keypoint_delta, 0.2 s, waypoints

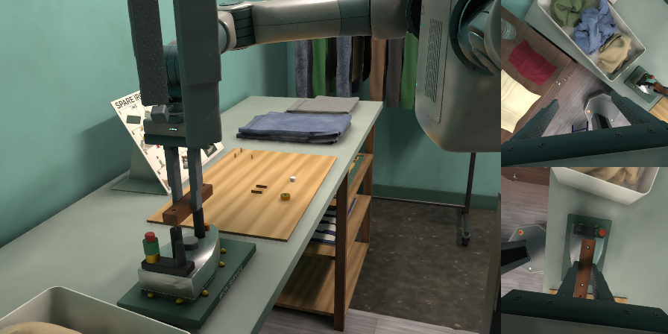R -139 396 870, 0 100 0, -93 0 36, 29. L -66 95 399, 0 100 0, -41 0 91, 128. Base. Camera 565, -2 35 94, 100 4 0

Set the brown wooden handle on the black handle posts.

R501513500491500503507500497 L500500500501499502500500501 B500499500
